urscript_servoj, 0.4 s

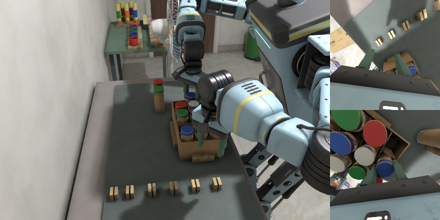R joints 124 21 -113 117 92 -69 44, 378 -58 123, 0 0 -100, 76 -65 1, 43. L joints 110 71 -88 134 -90 91 -67, 354 300 181, 0 0 -100, 77 -64 0, 58. Torso joints 450. Base. Camera 475 909 752, 1 -81 -58, -100 1 -3
servoj([2.1561, 0.3635, -1.9711, 2.0463, 1.6008, -1.1986, 0.7695]) # right
rq_move(155) # right
servoj([1.9150, 1.2464, -1.5291, 2.3328, -1.5680, 1.5880, -1.1771]) # left
rq_move(121) # left
set_torso([0.450])
set_base([0.000, 0.000, 0.0000])

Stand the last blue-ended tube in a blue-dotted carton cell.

servoj([2.1428, 0.3605, -1.9793, 2.0420, 1.5835, -1.1904, 0.7736]) # right
rq_move(167) # right
